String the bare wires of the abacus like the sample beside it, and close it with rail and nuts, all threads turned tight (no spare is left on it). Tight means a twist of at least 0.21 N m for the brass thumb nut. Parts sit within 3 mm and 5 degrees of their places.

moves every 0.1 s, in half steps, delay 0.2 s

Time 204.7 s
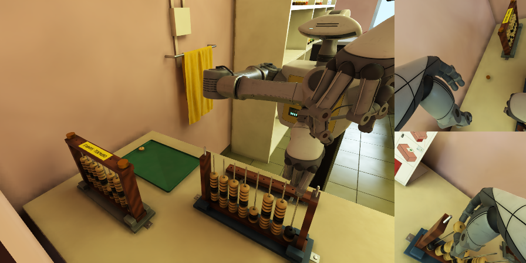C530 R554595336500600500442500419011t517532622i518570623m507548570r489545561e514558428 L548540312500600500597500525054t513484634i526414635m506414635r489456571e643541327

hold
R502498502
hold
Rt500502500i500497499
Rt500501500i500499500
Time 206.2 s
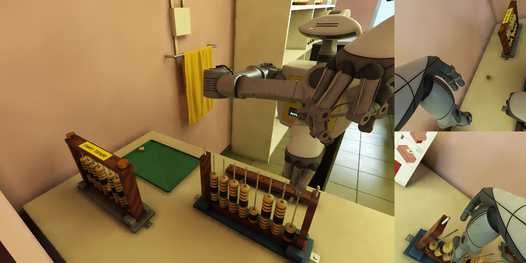C530 R554591336500600500442500419022t515524622i517577624m507547576r489544566e515556428 L548540312500600500597500525054t513484634i526414635m506414635r489456571e643541327

R500438504m500500502r500500503
R500452502m500500501
R500472502
hold
R500496504
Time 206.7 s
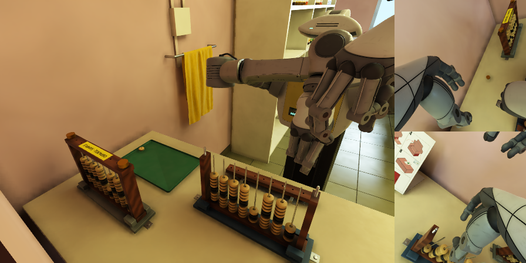C530 R554576336500600500442500419022t515524622i517577624m507547580r489544571e518547428 L548540312500600500597500525054t513484634i526414635m506414635r489456571e643541327

R500498504
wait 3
R499498506
hold
R497498506
hold
hold
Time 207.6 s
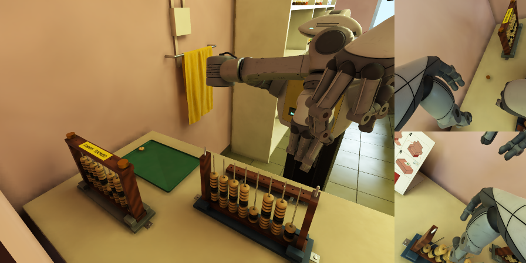C530 R554576337500600500442500419022t515524622i517577624m507547580r489544571e518547429 L548540312500600500597500525054t513484634i526414635m506414635r489456571e643541327

hold
Rt499498503i500504504m500500504
Rt498490509i501514510m499502521
Rt495477512i504526511m498524544
Rt495471507i507527506m499549547
Ri506518501m501553532
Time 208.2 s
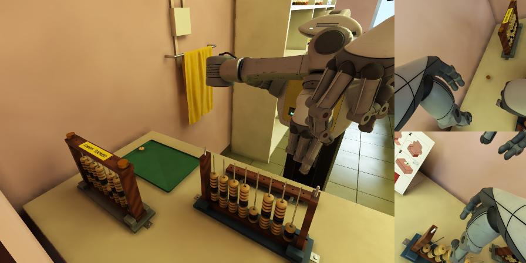C530 R554576337500600500442500419034t514518629i517588632m506547594r489544571e517547429 L548540312500600500597500525054t513484634i526414635m506414635r489456571e643541327

Ri505508500m502543511
Rt499495500i502503500m501523502
hold
Rt500498500
B499499500
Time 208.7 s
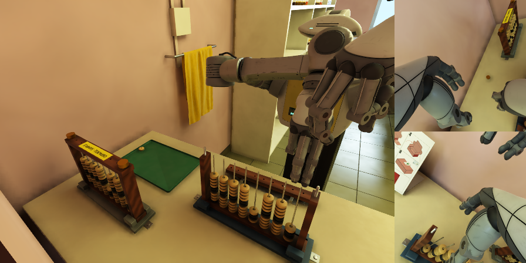C530 R554576337500600500442500419104t509491633i525612635m507611636r489544571e517547429 L548540312500600500597500525054t513484634i526414635m506414635r489456571e643541327

B493493500
B483484500
R501496510 B475475500
B475474500
B482482500
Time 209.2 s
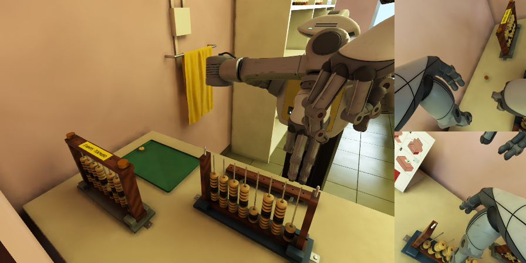C530 R554576341500600500442500419104t509490633i525612635m507613636r489544571e517547433 L548541317500600501597499526054t513484634i526414635m506414635r489456571e643541331

hold
hold
hold
hold
hold
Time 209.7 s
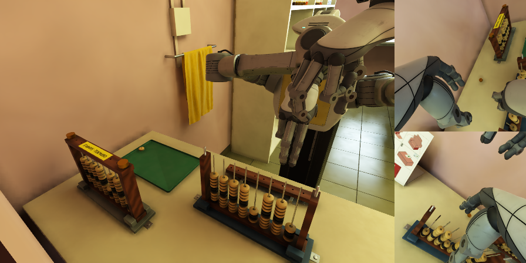C530 R554576351500600500442500419104t509490633i525612635m507613636r489544571e518547443 L548541326500600500597499526054t513484634i526414635m506414635r489456571e642541342

hold
hold
hold
hold
hold
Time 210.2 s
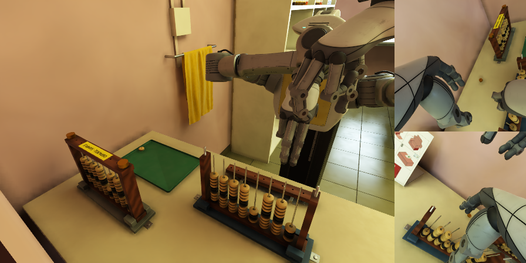C530 R554576352500600500442500419104t509490633i525612635m507613636r489544571e518547443 L548540327500600500597500525054t513484634i526414635m506414635r489456571e643541341

R500506514t500502501i500497501m500498500 Lt500499500i500501500m500501500
R502518522t501506501i500494501m500495500 Lt501495500i500505500m500505500
R501534530t501509501i500491501m500492500
R502544536t502510501i500490500m500490500 Lt501496500i500505500m500505500
R503552543t501507500i500491499m500489500 Lt499500500i500501500m500501500
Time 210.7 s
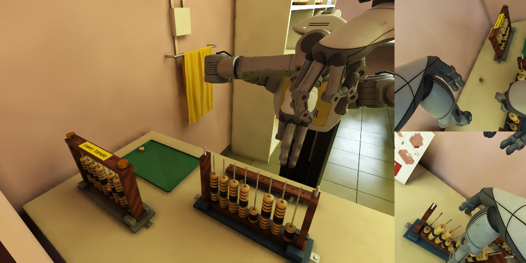C530 R555578354500600500442499419099t509493634i525607636m507609636r489544571e516548444 L548540327500600500597500525049t513482634i526417635m506417635r489456571e643541341

R505558549500498500500i500491500m500489500 Lt500492499i500504500m500504499r500500499
R504560551t500502499i500491500m500489500 Lt500499500i500501500m500501500r501500500
R504560551t501505500i500490500m500489500 Lt500499500
R503560549t501509500i500497500m500495500 Lt500501500
R505560549t501509500i500497500m500495500e476536521
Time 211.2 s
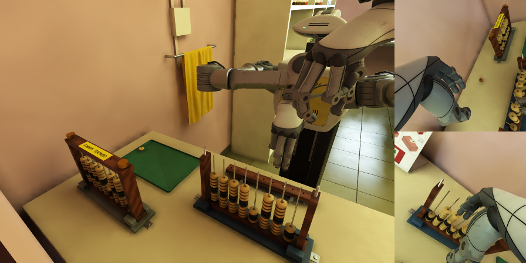C530 R555593364499600499443499418073t511503634i525592636m506592636r489544571e509557449 L548540327500600500597500525039t514477634i526422635m506421635r489456571e643541341

R504560551502498500500t501508500i501497500e475536523
R502560551t499500500i500497500e477534524
R502560551t500504499i500495499m500496499r500500497e477540524
R504560551t500501500i500499500m500500499r500499500
R504560551t500500499
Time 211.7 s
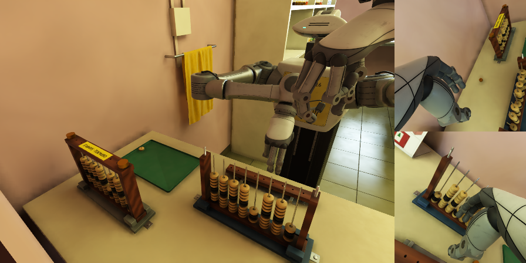C530 R556610378499600499443499418057t512512634i525585636m506585636r489544571e501568456 L548540327500600500597500525040t514477634i526421635m506421635r490456571e643541341

R505562549500498498500t500502500
R503560547
R503560543r500501500
R503556530
R502548516
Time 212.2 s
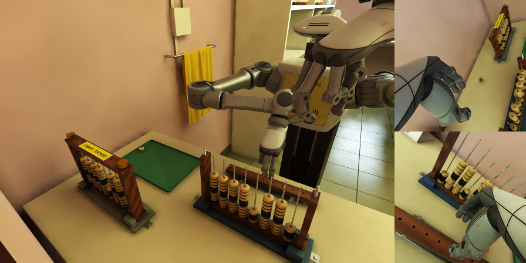C530 R557625389500600499444499417054t513516634i526585636m506586635r489543571e498578460 L548540327500600500597500525040t514477634i526421635m506421635r490456571e643541341

R501538506e500518504
R500526502e500514504
R500512502e500506502
Re500506502
hold
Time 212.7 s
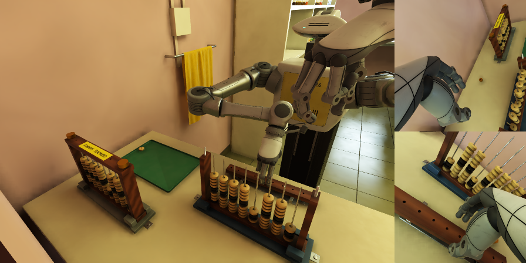C530 R557635391500600500444500417053t513516634i526585636m506586635r489544571e497586463 L548540326500600500597500525040t514477634i526421635m506421635r490456571e643541341

hold
hold
hold
L500498504
L499498506
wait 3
R500516502t501503500i500496500m500497501
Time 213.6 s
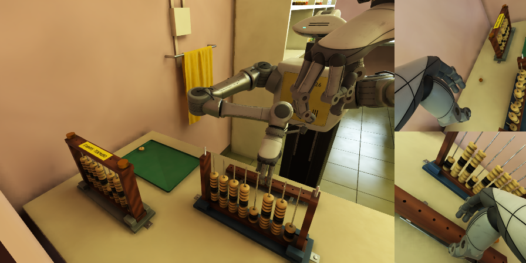C530 R557635391500600500444500417053t513516634i526585636m506586635r489544571e497586463 L548540327500600500597500525040t514477634i526421635m506421635r490456571e643541341

R500532504t501505500i500495500m500496501
R500534504500498500500i500494500m500495500
R500524502t501504500i500494500m500495500
R500512502t501504500i500494500m500494500 L500496504
Ri500494500
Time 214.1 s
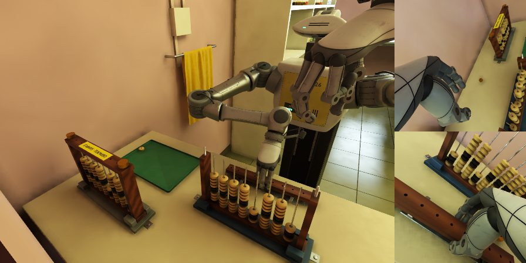C530 R557642391500600500445500417043t514521634i526579636m506580635r489544571e498590463 L548540327500600500597500525040t514477634i526421635m506421635r490456571e643541341

Rt501504500i500499500m500495500
Rt500499500m500494500
Rt500501499i500497499m500499499
R500494502t501512498i499491498m500495498r500500499
R500476502t502524494i499487497m500491496r500500497
R498450498t503531492i498485496m500487495
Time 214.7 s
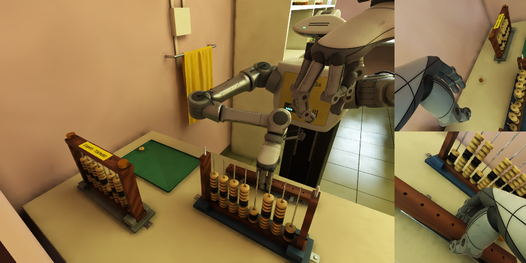C530 R557642391500600500445500417038t514521634i526576636m506575636r489544571e498591464 L548540327500600500597500525040t514477634i526421635m506421635r490456571e643541341

R490424485t503529492r500500497e497446494 L502498504
R479408472500502500500t503529492i498484496r500500497e494430495
R470398459t503529492r500500497e499426494 Le494504499
R467398454t503529492r500501497e501432494 Le494502501
R463398454500502500500t503529492r500501497e502434496
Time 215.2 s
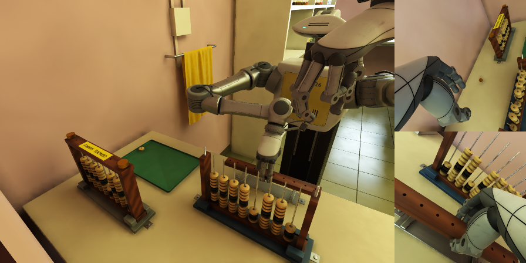C530 R555629388500600500444500417034t514524634i526574635m507575635r489544567e497581462 L548540327500600500597500525040t514477634i526421635m506421635r490456571e643541341

R463400454t503529491r500501497
R463398452498502502500t503529491r500501497
R463404450t503529491
R460406445t503528491r500501498
R456412441500502500500t503528491
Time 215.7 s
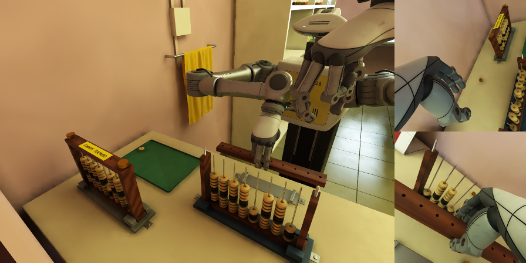C530 R546604376500600500443500418034t514524634i526574636m507575635r489545562e498564461 L548540327500600500597500525040t514477634i526421635m506421635r490456571e643541341

R452426438t503528492r500501499
R453442436t503528492
R460470447496502502500t503528492
R470490462t503528492
R484502482t503528492
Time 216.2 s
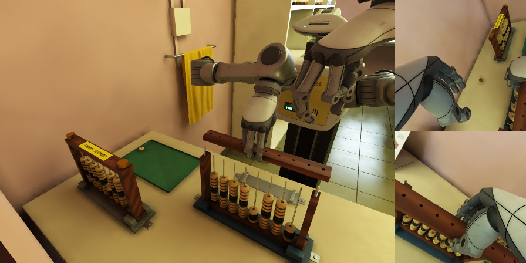C530 R533583358500600501442501418034t514524634i526574636m507575635r489547560e505553454 L548540327500600500597500525040t514477634i526421635m506421635r490456571e643540341

Rt503528492
Rt503528492
Rt503528492
R500498504t503528492
R498502502500504498500t503528492
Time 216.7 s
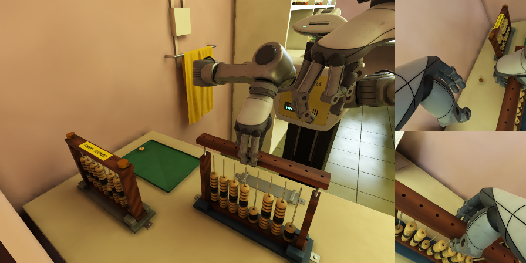C530 R530583354500600499442499419034t514524634i526574636m507575635r489547560e505553453 L548540327500600500597500525040t514477634i526421635m506421635r490456571e643540341

R498508502498506498500t503528492
R498510502498506498500t503528492
R500508504t503528492
R500506504t503528492
R502506504t503528492
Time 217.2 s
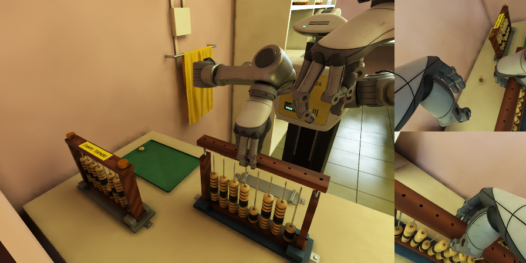C530 R530584354501600499439500421034t514524634i526574636m507575635r489547560e505555453 L548540327500600500597500525040t514477634i526421635m506421635r490456571e643540341

R500506504t503528492
R500506504t503528492
R500504504t503528492
Rt503528492
Rt503528492
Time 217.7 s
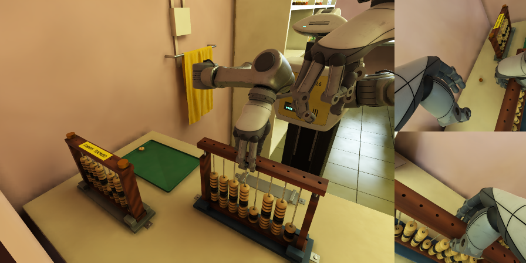C530 R530587354501600499439500421034t514524634i526574636m507575635r489547560e505556453 L548540327500600500597500525040t514477634i526421635m506421635r490456571e643540341

Rt503528492
Rt503529492i497484495
R502504502498500498500t504529492
R502512502t504528492
R500516504t504529492m499488496
R500514504t504529491
R500512504t504529491
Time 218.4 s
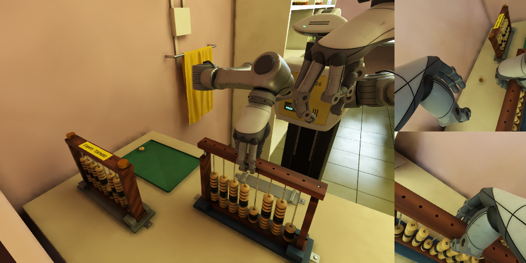C530 R530589354502600498439500421034t514524634i525574636m507574635r489547560e504558453 L548540327500600500597500525040t514477634i526421635m506421635r490456571e643540341

R500514504t504529491
R500516502500500498500t503528492
R498518502t503528492
Rt503528492
Rt503528492
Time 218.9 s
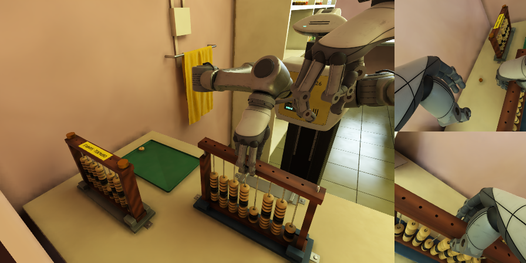C530 R530590354502600498439499421034t514524634i525574635m506574635r489547560e504559453 L548540327500600500597500525040t514477634i526421635m506421635r490456571e643540341

Rt503529492
Rt503529492
Rt503529492
R500510504t503529492m500489497
R498502504500498498500t503529492
R498494504496498496500t503529492
R498488504494498495500t503529492
R498482504494500495500t503529492
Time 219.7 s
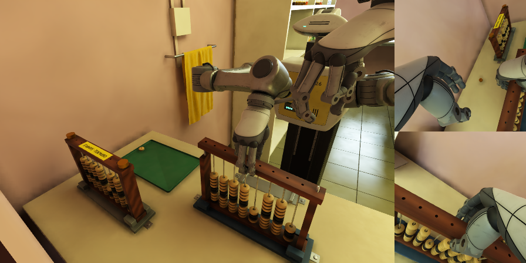C530 R530590354503600498439500420034t514523634i525574635m507574635r489547560e504559454 L548540327500600500597500525040t514477634i526421635m506421635r490456571e643541341

R499478506496500496500t503529492
R499480506496500496500t503529492
R500484504t503529491m499488496
R498490504t503529491
Rt503529491
